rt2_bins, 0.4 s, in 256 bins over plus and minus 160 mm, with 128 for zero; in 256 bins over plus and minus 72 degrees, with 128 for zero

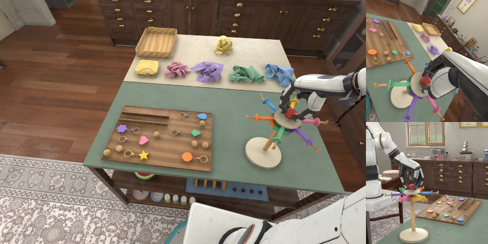R 531 -105 1089, -1 1 -100, 77 64 0, 25, tips 20 43 176, 34 89 178, 9 90 177, -14 61 80, -31 59 72. Base. Camera 13 174 1588, 60 15 -79, 25 -97 0

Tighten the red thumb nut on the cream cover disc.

0 128 128 127 128 128 80 238 128 127 129 128 128 128 128 128 128 128 128 128 128 128 128 128 128 128
